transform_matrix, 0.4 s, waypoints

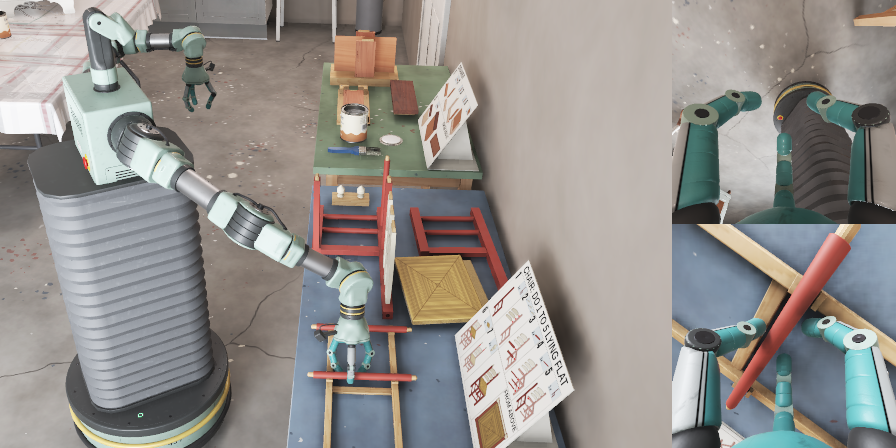R 352 -753 26, -17 -30 -94, 47 81 -34, 42, tips 0 -29 146, 25 14 146, -25 15 147. L 402 439 254, -1 0 -100, 87 -50 -1, 53, tips 0 34 147, 30 -17 146, -30 -17 146. Base. Camera -274 -1742 1244, 42 72 -56, 87 -49 2
right matrix: -0.868 0.468 -0.167 0.352 0.497 0.815 -0.298 -0.753 -0.003 -0.341 -0.940 0.026; gripper: 0.042; thumb: 0.000 -0.029 0.146; index: 0.025 0.014 0.146; middle: -0.025 0.015 0.147
left matrix: 0.501 0.865 -0.005 0.402 0.865 -0.501 0.001 0.439 -0.002 -0.005 -1.000 0.254; gripper: 0.053; thumb: 0.000 0.034 0.147; index: 0.030 -0.017 0.146; middle: -0.030 -0.017 0.146
base: 0.000 0.000 0.000

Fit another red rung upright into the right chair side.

right matrix: -0.868 0.468 -0.167 0.352 0.497 0.815 -0.299 -0.753 -0.003 -0.342 -0.940 0.026; gripper: 0.018; thumb: 0.000 -0.016 0.146; index: 0.014 0.008 0.146; middle: -0.014 0.008 0.147
left matrix: 0.501 0.865 -0.005 0.402 0.865 -0.501 0.002 0.439 -0.001 -0.005 -1.000 0.254; thumb: 0.000 0.035 0.147
